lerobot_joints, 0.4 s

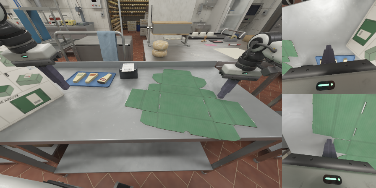R joints 95 35 -84 56 -93 97 -160, 610 -319 833, 5 -1 -100, -2 100 -1, 0. L joints 71 75 -35 109 93 -115 43, 402 411 927, 19 -3 -98, -21 98 -7, 0. Torso joints 194. Base. Head 13 41. Camera 152 18 1171, 73 16 -66, 22 -98 0
{"right_j1.pos": 94.7, "right_j2.pos": 35.5, "right_j3.pos": -83.8, "right_j4.pos": 56.4, "right_j5.pos": -93.2, "right_j6.pos": 96.8, "right_j7.pos": -160.2, "right_grip.pos": 0, "left_j1.pos": 70.5, "left_j2.pos": 75.3, "left_j3.pos": -35.0, "left_j4.pos": 108.9, "left_j5.pos": 92.9, "left_j6.pos": -115.2, "left_j7.pos": 43.5, "left_grip.pos": 0, "t1.pos": 193.6, "forward.pos": 0.0, "left.pos": 0.0, "turn_left.pos": 0.0, "pan.pos": 12.6, "tilt.pos": 41.3}

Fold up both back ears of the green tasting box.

{"right_j1.pos": 94.7, "right_j2.pos": 32.6, "right_j3.pos": -83.7, "right_j4.pos": 58.2, "right_j5.pos": -92.7, "right_j6.pos": 96.9, "right_j7.pos": -155.6, "right_grip.pos": 0, "left_j1.pos": 86.4, "left_j2.pos": 56.2, "left_j3.pos": -53.8, "left_j4.pos": 96.5, "left_j5.pos": 86.2, "left_j6.pos": -115.2, "left_j7.pos": 45.4, "left_grip.pos": 0, "t1.pos": 191.9, "forward.pos": 0.0, "left.pos": 0.0, "turn_left.pos": 0.0, "pan.pos": 12.5, "tilt.pos": 41.3}
